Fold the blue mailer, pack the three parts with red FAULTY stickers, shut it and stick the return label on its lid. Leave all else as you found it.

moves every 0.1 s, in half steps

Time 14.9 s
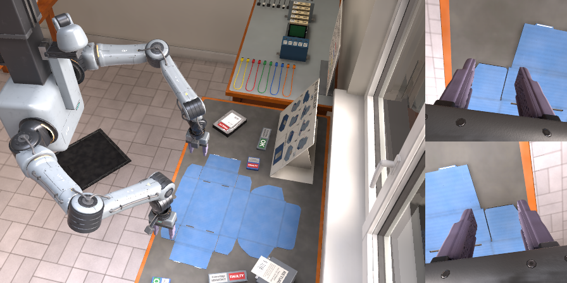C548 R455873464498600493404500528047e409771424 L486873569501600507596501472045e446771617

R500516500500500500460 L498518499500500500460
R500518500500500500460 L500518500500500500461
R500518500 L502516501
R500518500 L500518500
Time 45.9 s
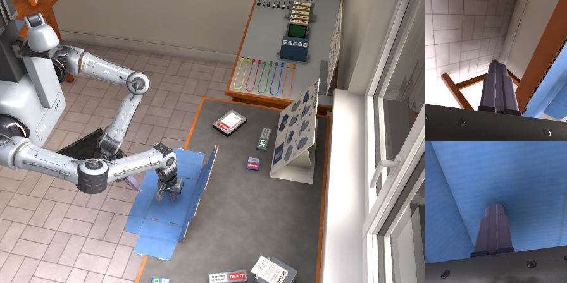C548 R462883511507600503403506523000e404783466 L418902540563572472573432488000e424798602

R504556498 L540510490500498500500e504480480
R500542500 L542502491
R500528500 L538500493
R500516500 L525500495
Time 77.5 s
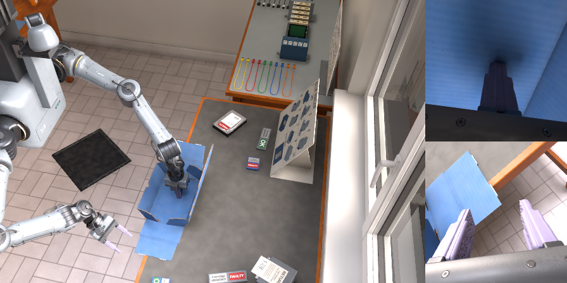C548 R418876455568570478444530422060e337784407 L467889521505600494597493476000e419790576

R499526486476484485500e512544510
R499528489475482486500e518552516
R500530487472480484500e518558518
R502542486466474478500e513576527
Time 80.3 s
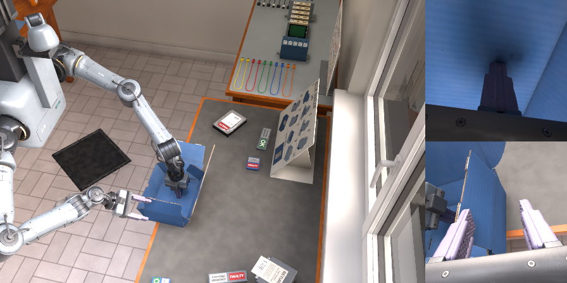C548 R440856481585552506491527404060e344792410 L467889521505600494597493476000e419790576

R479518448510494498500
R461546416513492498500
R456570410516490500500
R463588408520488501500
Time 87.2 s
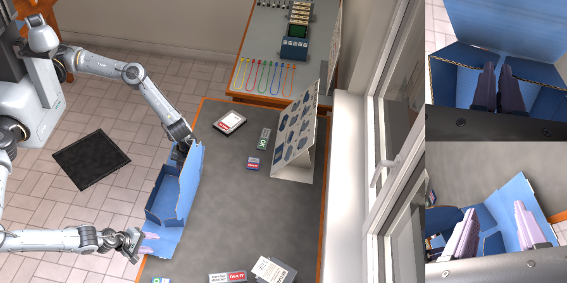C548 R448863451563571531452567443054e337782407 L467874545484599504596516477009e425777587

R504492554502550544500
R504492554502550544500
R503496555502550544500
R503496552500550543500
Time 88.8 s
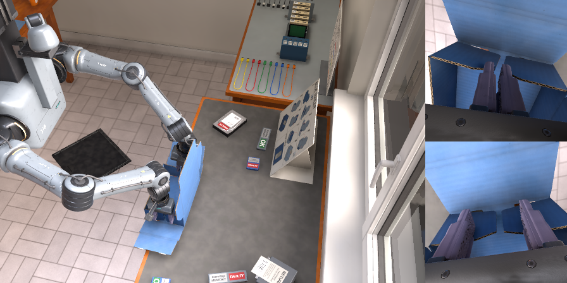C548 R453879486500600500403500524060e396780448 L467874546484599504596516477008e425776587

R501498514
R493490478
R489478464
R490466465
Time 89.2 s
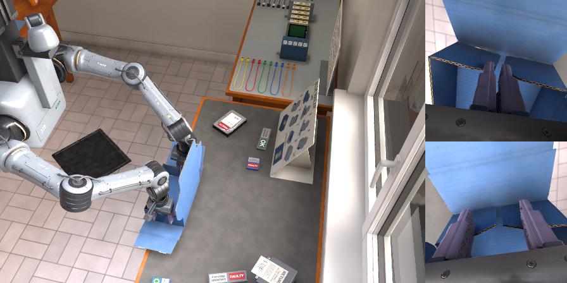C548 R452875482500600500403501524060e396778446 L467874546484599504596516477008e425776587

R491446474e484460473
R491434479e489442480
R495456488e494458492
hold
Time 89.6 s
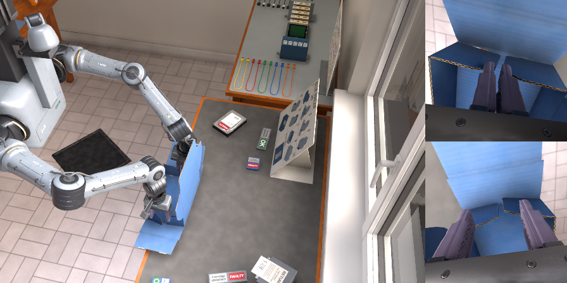C548 R451865478501600500403501524060e393769442 L467874546484599504596517477008e425776587

hold
hold
R498500499
R497502500500500500534
R497512500
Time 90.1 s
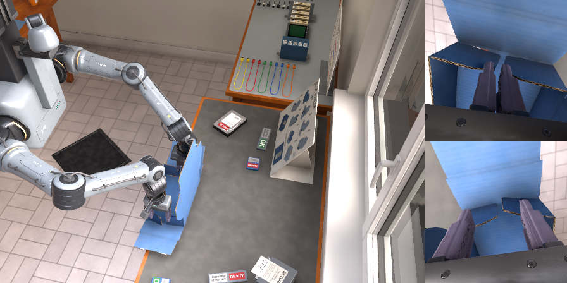C548 R451865479500600500403501524060e393769442 L467874546484599504596516477009e426777587

R496526502
R494546500
R496560502
R499558510
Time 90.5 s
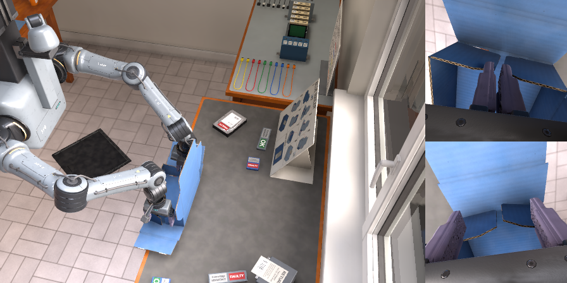C548 R450874479500600500403500524092e394774443 L467874546484599504596517477009e426777587

R505548522
R509530539
R511514554
R513506561
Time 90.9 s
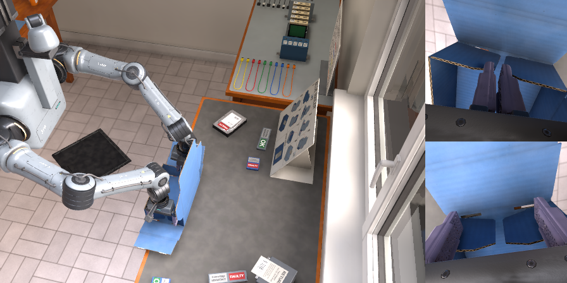C548 R453881486500600500403500524094e397779450 L467874546484599504596516477008e426777587

R514506567e527506552
R514504567e521500552
R511502554
R499502510
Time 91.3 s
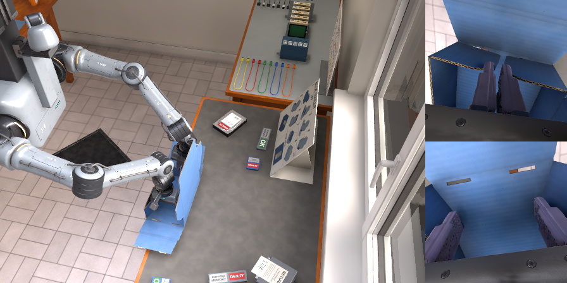C548 R456882499500600500403500524094e402780460 L467874546484599504596517477009e425776587

R489498470
R486496446
R485496447
R485496450
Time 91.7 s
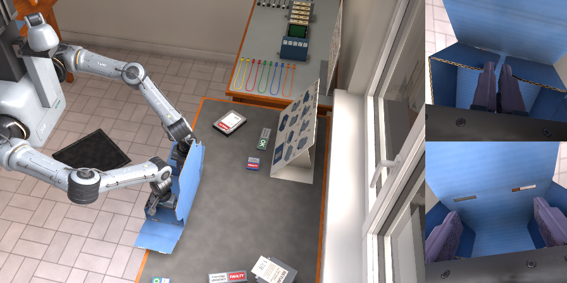C548 R454881491501600500403501524094e399779453 L467874546484599504596516477009e425776587

R486488451
R485470456
R489448461
R490432465
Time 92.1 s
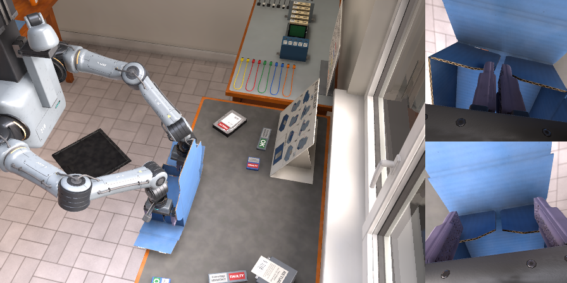C548 R451874481501600500403501524094e395775444 L467874546484599504596516477009e425776587

R491432471
R493460484e489474488
Re498488499
hold
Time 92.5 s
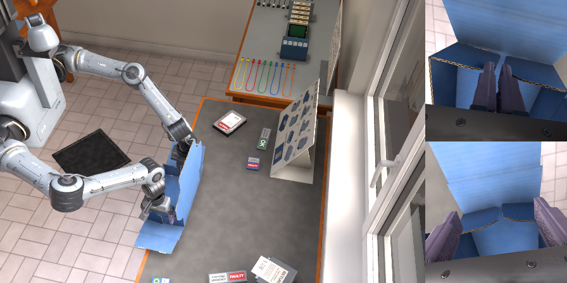C548 R450865477501600500403501524094e392769440 L467874546484599504596516477008e425777587

hold
R495482475497478485460
R495466451496456468460
R491462440496450459460
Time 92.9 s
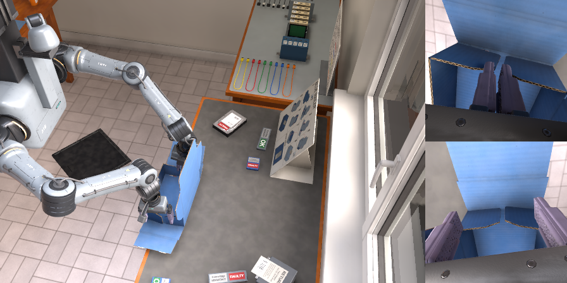C548 R450861472513599499401513508094e385766432 L467874546484599504596516477009e426777587

R493468444496448459500
R493478447496448462500e399498424
R494490445497450461460e393508431
R494506445496448459460
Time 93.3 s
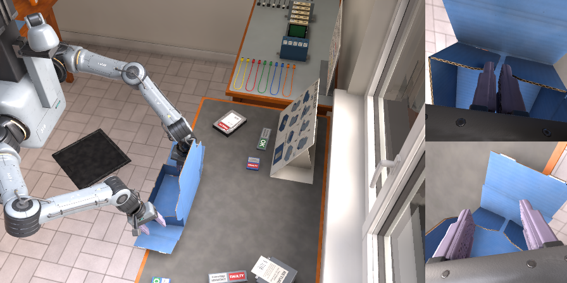C548 R449856460541591507414541470054e363766415 L467874546484599504596516477009e425776587

R495520448496448459460
R495526448497448461460
R493530447497448461464
R493532447496450459500
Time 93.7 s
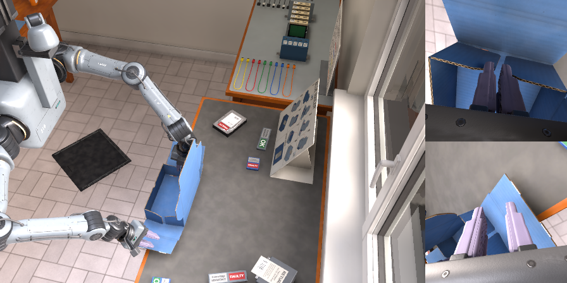C548 R448861448560576524448560440020e343773408 L467874546484599504596516477009e425776587

R494538452496454462500
R498550469496464470500
R502562486497476482500
R509570508499488492500
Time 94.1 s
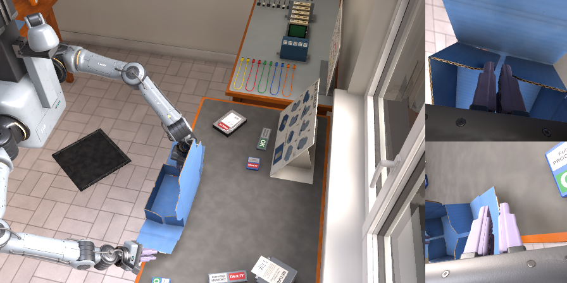C548 R448871441566563540480566428013e342779408 L467874546484599504596516477009e425776587

R513572525
R517560541
R518540547
R511522539
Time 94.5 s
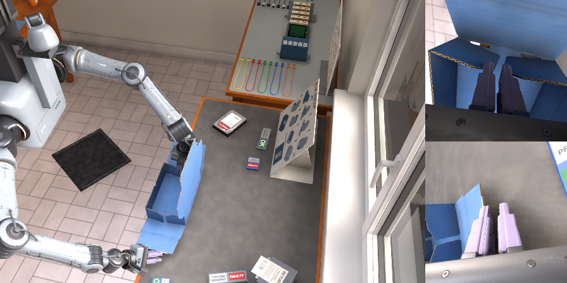C548 R452883447567563540482566427012e351786411 L467874545484599504596516477012e425776587

hold
hold
L492514501
hold
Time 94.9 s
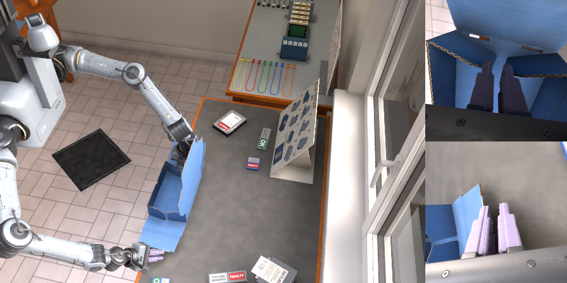C548 R453884449567563540482566427012e352787412 L468875546485599504596515477012e426777587

R498502509502498501488
R495502496503496503500
R494504482503492508500
R498510477504480520500
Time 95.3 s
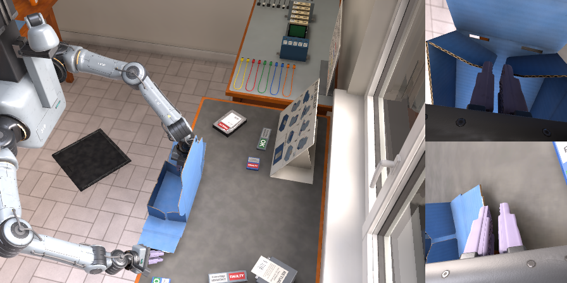C548 R452885447562565545482567428011e353787412 L468875546485599504596515477012e425777587

R504512483506472529500
R504508493506480521500
hold
hold
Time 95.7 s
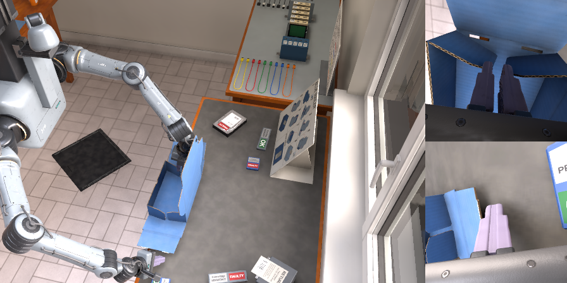C548 R453886445548569554483567428000e360786415 L468875546485599504596515477012e425777587

R496500499499500502500
hold
hold
hold
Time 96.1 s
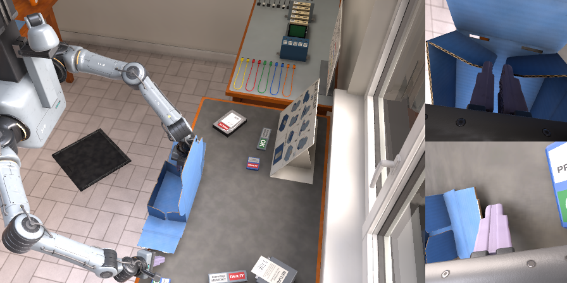C548 R453886445548570553483567428000e360786415 L468875546485599504596515477012e425777587

R474476496498500499500
R453454494495502496535
R443466493484506488500 L492514501499500502500
R441490504472510481500e418490472
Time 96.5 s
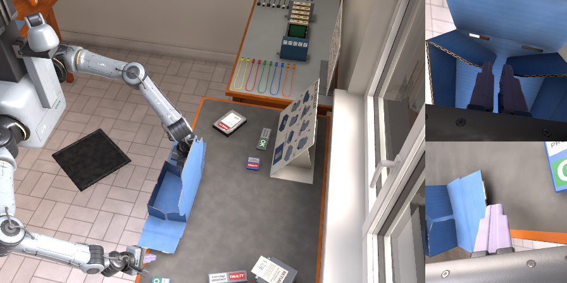C548 R444879444554571545485561422005e350780410 L468875545485599503596515477012e426777588

R440506514461512475500e416502478
R440512514455514469500e432510487
R440514514455516467500e447522494
R439514513453518465500e466532500
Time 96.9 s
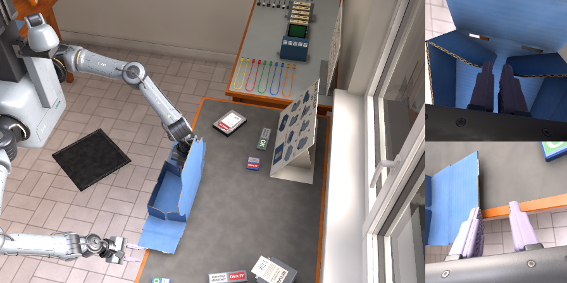C548 R431882447574566515487535407035e334782407 L468875546485599503596515477012e426776588

R440514512454516468500e488542505
R447514512457516471525e507564514
R459522514464514474500e524582524
R469534515471512478500
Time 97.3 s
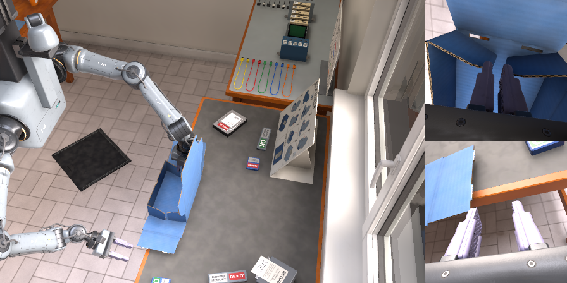C548 R421885450586550489481510402049e335795409 L468875546485599503596515477012e426776588

R488542516477508483500
R504548520484506488500 L492514501500500503506
R521542515489504491500 L492512501500500500500
R529530506492502493500 L492508501
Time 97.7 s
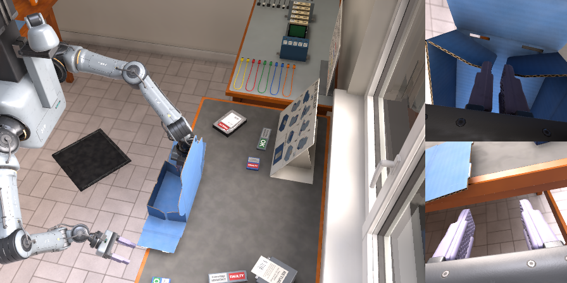C548 R423894453589541480478501403060e343811418 L467875545486599503596515477016e426776588

R537516497 L493506502
R541502493 L495504503500498497500
R532470496504498498500
R514438502507496498500e491454474
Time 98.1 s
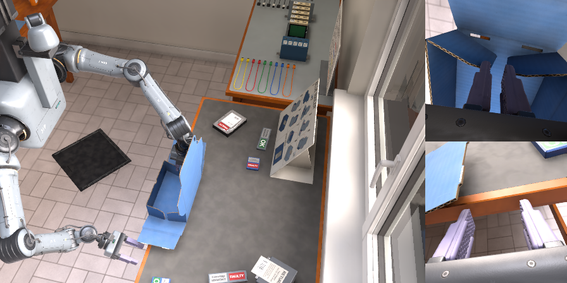C548 R431891453590540481478502402060e346811419 L467874546487599503597513477017e426775591

R504426511511494499500e485446469
R505428522513492498500
R508434536513490498500
R512438544515490497500
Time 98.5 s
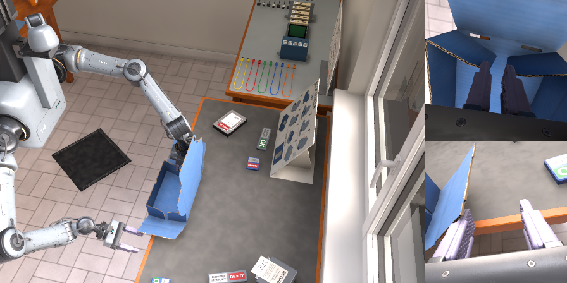C548 R433875458591540490484511402060e342801413 L467874546487599503597513478017e427775591

R514444551517490499500 L494508500
R516448558517488499500
R519450564516488503500
R523450565515490507500
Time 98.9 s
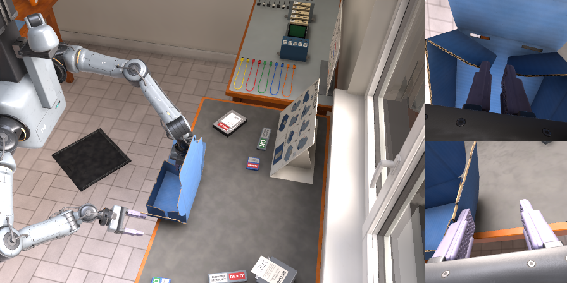C548 R437864471591542502492523403060e342796411 L467874546487599503597513478017e426775591

R527452563512494510500e525472498
R529458562508494512500
R524472558504496514500
R514488554498500514500
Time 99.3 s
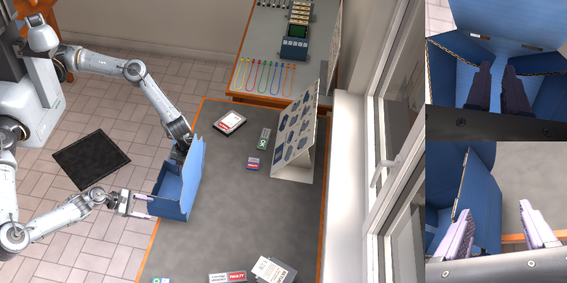C548 R443856484586550507493527404060e349792412 L467874546487599503597513478017e426775591

R506496536
R503500515
R499504502
R499502502
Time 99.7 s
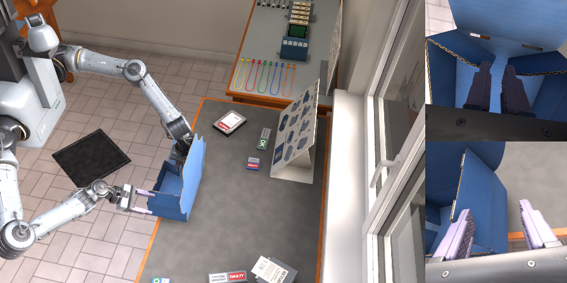C548 R443856487585552506492525404060e353792413 L467874546487599503597513478018e426775591

hold
hold
L496510502500500503495
L496514502
L496516502502500504500
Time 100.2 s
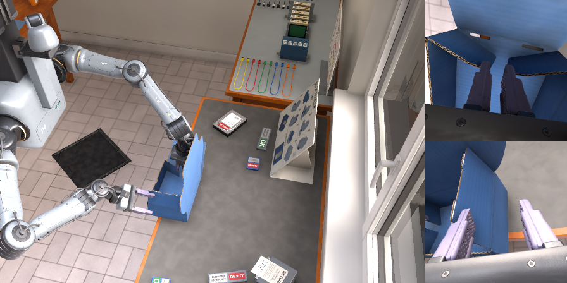C548 R443856487585552506492525404060e353792413 L467874546486599503596514478017e426776590

R498502496502500501500 L496516505
R492508469506496500500 L495516503500500503500
R486518440511490496500
R471544417513490498500
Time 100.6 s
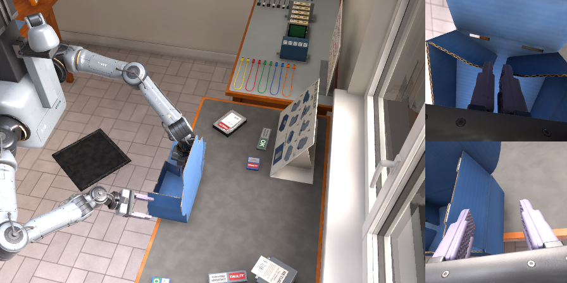C548 R442858481585551512495530405060e346790410 L468875546485599503596516478011e426777588

R462568409516490500500
R465586409520488501500
R472592413520488501500e479502497
R486558446511492502500
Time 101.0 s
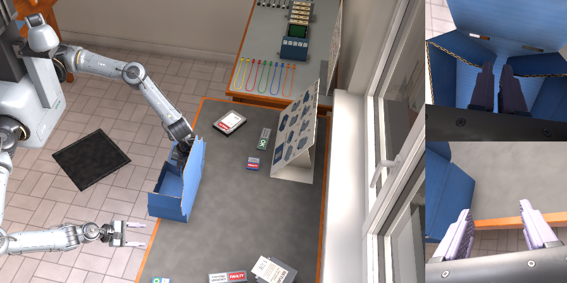C548 R435875461584549525503542409060e335789408 L468875546485599503596515478012e426777588

R496518483
R499502502502500501500
hold
R497500500
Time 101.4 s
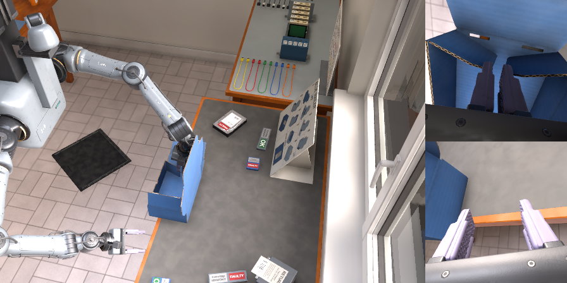C548 R435877459583549527504544410060e335789408 L468875546485599503596515478012e426777588

R505496504503500503510
R540480524520500514500
R578462544539500525500
R596454551545498531500
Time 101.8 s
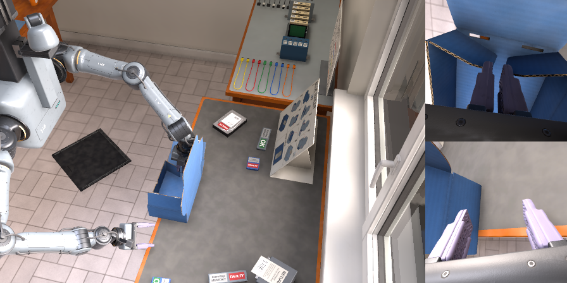C548 R447872465577552538497561421070e340788409 L468875546485599503596515478012e426777588

R589456553545498531500
R569464552534500524500
R551476551523500517500
R529488552512498510500
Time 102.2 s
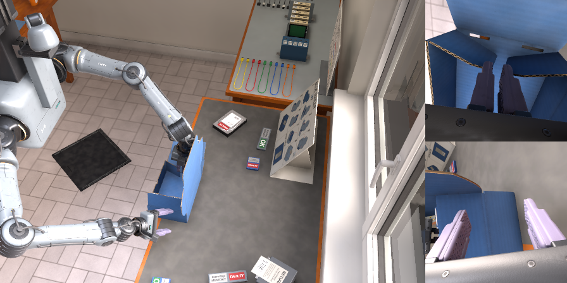C548 R462865477568554551487576437070e354788413 L468875546485599503596516478012e426777588

R515494553e537500516
R508500552500500500500
R508502555498500499497
R510518559494500500500
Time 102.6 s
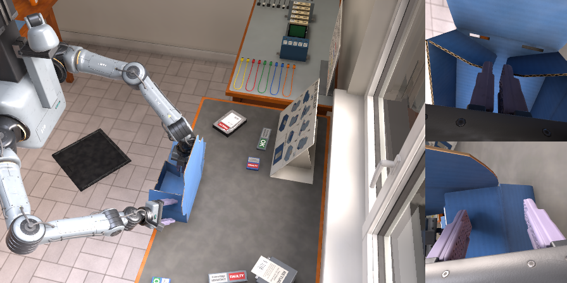C548 R464865488567554550486576436070e361789416 L468875546485599503596515478012e426777588

R511532564487500502495
R507534551476500506500
R502528525464500508500
R495528512458500512496
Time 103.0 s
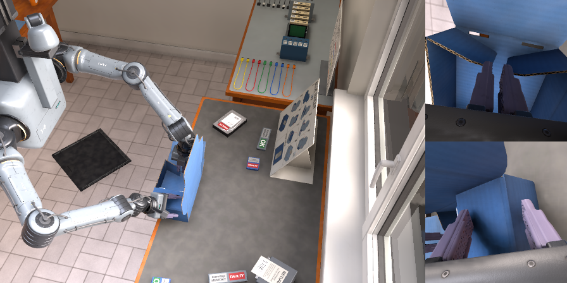C548 R467870495565566537483560422062e370790422 L468875546485599503596515478012e426777588

R495528509456500512500e554478536
R495530509456498512500e559482545
R496526507456498512500e561484552 L492512503500500503500
R495530503454500511500e563488562 L490510505502498507500
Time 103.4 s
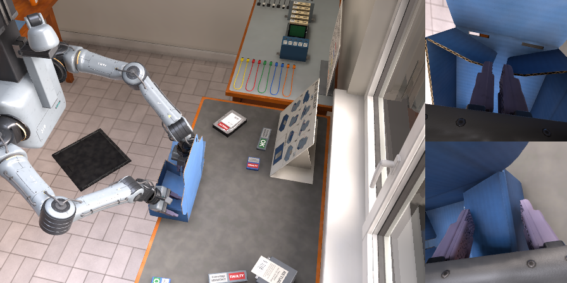C548 R467875497559580513480531407061e382786431 L468875546484599504596516478012e426777588

R496530502454500511489 L490506505504498511500
R495528496457500510500 L492506501502498510500
R494528495462500510490
R494528489467500508490
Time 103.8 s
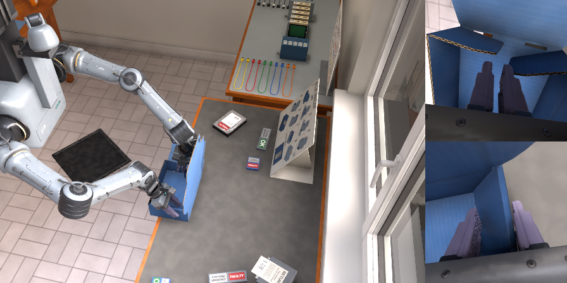C548 R466880495554584488478500402041e393785445 L467874546480598505596521479013e424779582

R492524491471500506490 L493508502
R490518475472500511484
R487508463475502513490
R489504467484502510490
